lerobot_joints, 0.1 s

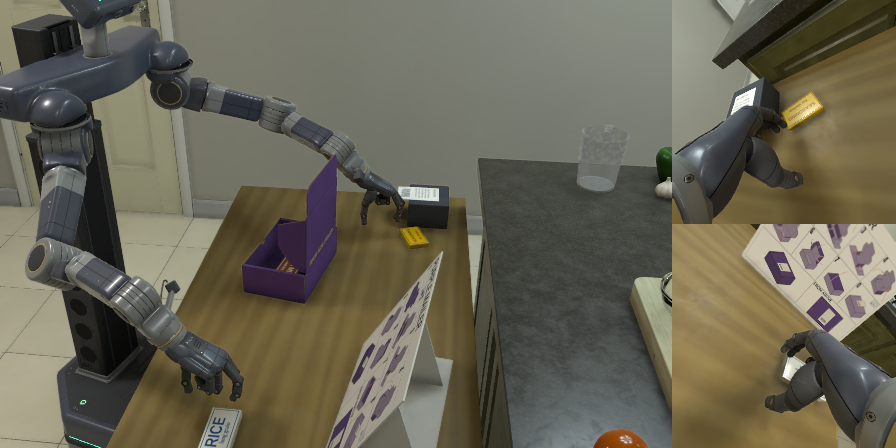R joints 57 62 -48 48 65 -68 -40, 599 -494 47, 0 1 -100, 97 24 1, 74, tips 15 2 124, 24 91 125, 7 91 126, -10 40 66, -22 39 59. L joints 28 71 -78 60 34 -74 71, 680 245 53, 2 -3 -100, -80 -59 0, 76, tips 15 -1 124, 24 -92 125, 6 -92 126, -10 -41 66, -21 -39 59. Torso joints 492. Base. Camera 1214 -1364 1008, -33 80 -50, 92 38 0
{"right_j1.pos": 56.5, "right_j2.pos": 62.3, "right_j3.pos": -47.8, "right_j4.pos": 48.1, "right_j5.pos": 64.8, "right_j6.pos": -67.9, "right_j7.pos": -39.8, "right_grip.pos": 77, "right_thumb_x.pos": 15.1, "right_thumb_y.pos": 2.1, "right_thumb_z.pos": 124.4, "right_index_x.pos": 23.8, "right_index_y.pos": 91.1, "right_index_z.pos": 125.3, "right_middle_x.pos": 6.7, "right_middle_y.pos": 91.3, "right_middle_z.pos": 125.8, "right_ring_x.pos": -10.3, "right_ring_y.pos": 40.1, "right_ring_z.pos": 65.8, "right_little_x.pos": -21.6, "right_little_y.pos": 39.2, "right_little_z.pos": 59.3, "left_j1.pos": 28.1, "left_j2.pos": 71.2, "left_j3.pos": -78.1, "left_j4.pos": 59.7, "left_j5.pos": 33.8, "left_j6.pos": -74.3, "left_j7.pos": 71.4, "left_grip.pos": 79, "left_thumb_x.pos": 14.9, "left_thumb_y.pos": -1.1, "left_thumb_z.pos": 124.5, "left_index_x.pos": 23.6, "left_index_y.pos": -92.1, "left_index_z.pos": 125.3, "left_middle_x.pos": 5.8, "left_middle_y.pos": -92.2, "left_middle_z.pos": 125.6, "left_ring_x.pos": -10.1, "left_ring_y.pos": -40.7, "left_ring_z.pos": 66.1, "left_little_x.pos": -21.1, "left_little_y.pos": -39.4, "left_little_z.pos": 59.5, "t1.pos": 491.8, "forward.pos": 0.0, "left.pos": 0.0, "turn_left.pos": 0.0}

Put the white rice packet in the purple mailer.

{"right_j1.pos": 56.2, "right_j2.pos": 62.8, "right_j3.pos": -47.3, "right_j4.pos": 46.3, "right_j5.pos": 65.2, "right_j6.pos": -67.6, "right_j7.pos": -41.2, "right_grip.pos": 77, "right_thumb_x.pos": 15.1, "right_thumb_y.pos": 2.2, "right_thumb_z.pos": 124.4, "right_index_x.pos": 24.1, "right_index_y.pos": 91.6, "right_index_z.pos": 125.2, "right_middle_x.pos": 6.7, "right_middle_y.pos": 91.3, "right_middle_z.pos": 125.7, "right_ring_x.pos": -10.3, "right_ring_y.pos": 40.0, "right_ring_z.pos": 65.7, "right_little_x.pos": -21.3, "right_little_y.pos": 39.3, "right_little_z.pos": 59.3, "left_j1.pos": 28.1, "left_j2.pos": 71.2, "left_j3.pos": -78.1, "left_j4.pos": 59.7, "left_j5.pos": 33.8, "left_j6.pos": -74.3, "left_j7.pos": 71.4, "left_grip.pos": 79, "left_thumb_x.pos": 15.0, "left_thumb_y.pos": -0.8, "left_thumb_z.pos": 124.3, "left_index_x.pos": 23.6, "left_index_y.pos": -92.3, "left_index_z.pos": 125.2, "left_middle_x.pos": 5.8, "left_middle_y.pos": -92.4, "left_middle_z.pos": 125.6, "left_ring_x.pos": -10.2, "left_ring_y.pos": -40.9, "left_ring_z.pos": 66.1, "left_little_x.pos": -21.5, "left_little_y.pos": -39.4, "left_little_z.pos": 59.1, "t1.pos": 491.8, "forward.pos": -0.1, "left.pos": 0.0, "turn_left.pos": 0.0}
